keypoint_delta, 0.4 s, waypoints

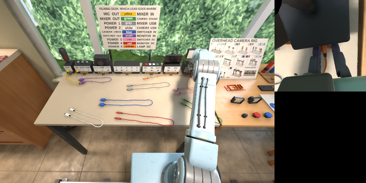R 412 620 759, 0 95 33, 100 0 0, 20. Base. Head 0 49. Camera 1469, 0 75 66, 100 0 0

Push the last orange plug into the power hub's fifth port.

R488465469500500499500500499 B500500500 E499500
